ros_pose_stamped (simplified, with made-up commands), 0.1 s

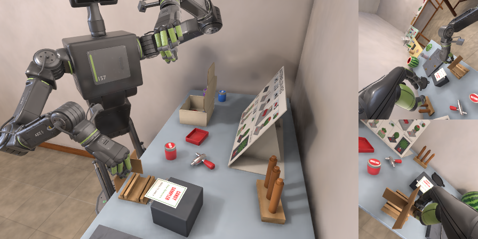R 523 -148 106, 0 0 -100, 74 67 0, 0, tips 15 40 124, 24 53 126, 6 53 125, -10 43 56, -22 42 51. L 481 87 404, 28 11 -95, -62 78 -9, 22, tips 15 -28 124, 24 -65 125, 6 -65 125, -10 -40 66, -21 -39 59. Base. Camera 1040 -245 571, -73 45 -51, 55 84 -5
right_pose: {position: {x: 0.5231, y: -0.1476, z: 0.1059}, orientation: {x: -0.404, y: -0.915, z: 0.000, w: 0.002}}
right_gripper: {position: 0.0000}
right_thumb: {thumb_x: 0.0149, thumb_y: 0.0402, thumb_z: 0.1241}
right_index: {index_x: 0.0237, index_y: 0.0530, index_z: 0.1256}
right_middle: {middle_x: 0.0058, middle_y: 0.0529, middle_z: 0.1253}
right_ring: {ring_x: -0.0098, ring_y: 0.0429, ring_z: 0.0557}
right_little: {little_x: -0.0219, little_y: 0.0420, little_z: 0.0510}
left_pose: {position: {x: 0.4809, y: 0.0865, z: 0.4045}, orientation: {x: -0.329, y: 0.932, z: 0.006, w: 0.151}}
left_gripper: {position: 0.0220}
left_thumb: {thumb_x: 0.0152, thumb_y: -0.0283, thumb_z: 0.1242}
left_index: {index_x: 0.0237, index_y: -0.0654, index_z: 0.1254}
left_middle: {middle_x: 0.0064, middle_y: -0.0651, middle_z: 0.1252}
left_ring: {ring_x: -0.0100, ring_y: -0.0403, ring_z: 0.0659}
left_little: {little_x: -0.0210, little_y: -0.0395, little_z: 0.0592}
base: {forward: 0.0000, left: 0.0000, turn_left: 0.000}

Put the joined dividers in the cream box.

right_pose: {position: {x: 0.5231, y: -0.1476, z: 0.1056}, orientation: {x: -0.404, y: -0.915, z: 0.001, w: 0.003}}
right_thumb: {thumb_x: 0.0172, thumb_y: 0.0592, thumb_z: 0.1164}
right_index: {index_x: 0.0213, index_y: 0.0430, index_z: 0.1216}
right_middle: {middle_x: 0.0055, middle_y: 0.0441, middle_z: 0.1212}
right_ring: {ring_x: -0.0099, ring_y: 0.0423, ring_z: 0.0559}
right_little: {little_x: -0.0216, little_y: 0.0420, little_z: 0.0512}
left_pose: {position: {x: 0.4808, y: 0.0867, z: 0.4044}, orientation: {x: -0.329, y: 0.932, z: 0.006, w: 0.151}}
left_gripper: {position: 0.0225}
left_thumb: {thumb_x: 0.0149, thumb_y: -0.0275, thumb_z: 0.1241}
left_index: {index_x: 0.0245, index_y: -0.0664, index_z: 0.1255}
left_middle: {middle_x: 0.0065, middle_y: -0.0649, middle_z: 0.1252}
left_little: {little_x: -0.0207, little_y: -0.0395, little_z: 0.0593}
base: {forward: 0.0000, left: 0.0000, turn_left: 0.002}
